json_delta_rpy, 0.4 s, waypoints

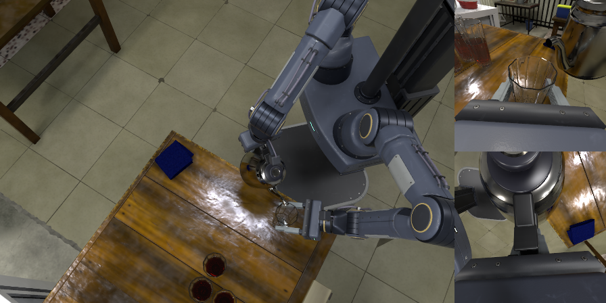R 402 125 954, 2 -12 -99, 98 21 0, 17. L 367 330 853, 84 -39 -38, -42 -91 0, 63. Camera 597 536 1968, -10 -38 -92, -97 23 1

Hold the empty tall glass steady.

{"right": {"position": {"x": -0.8, "y": 4.2, "z": 18.6}, "rotation": {"roll": -3.6, "pitch": -0.9, "yaw": 0.0}, "grip": 0.00}, "left": {"position": {"x": 0.3, "y": 0.2, "z": 0.9}, "rotation": {"roll": -0.2, "pitch": -0.4, "yaw": 0.0}, "grip": 0.55}}
